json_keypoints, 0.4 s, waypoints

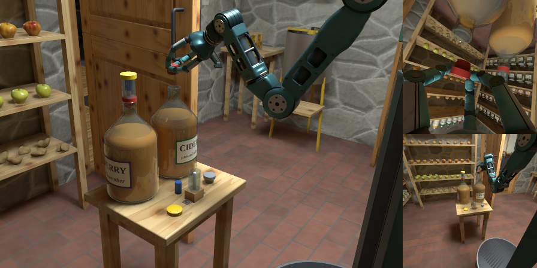R 588 -161 391, 80 3 -60, 8 99 15, 26, tips 0 -48 151, 7 4 152, -7 4 152. Base. Camera 298 989 656, 15 -91 -39, -98 -17 3
{"arm": {"points": [492.2, -164.5, 463.1, 586.6, -184.3, 388.0, 590.3, -138.6, 394.9], "thumb": [0.0, -47.7, 151.3], "index": [7.3, 4.2, 152.0], "middle": [-7.3, 4.2, 152.1]}, "base": [0.0, 0.0, 0.000]}

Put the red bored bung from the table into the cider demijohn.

{"arm": {"points": [495.2, -183.1, 451.7, 588.5, -196.7, 375.9, 589.5, -165.3, 378.0], "thumb": [0.0, -35.5, 150.6], "index": [1.3, 0.7, 148.5], "middle": [-0.7, 0.7, 148.6]}, "base": [0.6, 0.0, -0.001]}
